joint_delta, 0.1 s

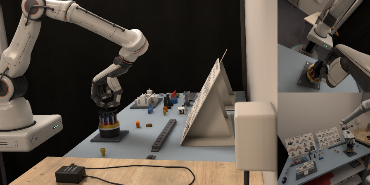R joints -2 25 95 -32 122 152, 476 33 124, -4 0 -100, -97 24 4, 0, tips 24 52 155, 26 79 158, 9 63 92, -14 59 82, -31 59 75. Torso joints 506. Base. Camera 948 -1182 424, -26 95 -19, 96 25 -9

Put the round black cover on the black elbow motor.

R504509494501514493500t501505498i501495498m500500500r500500500l501500500 B500500500
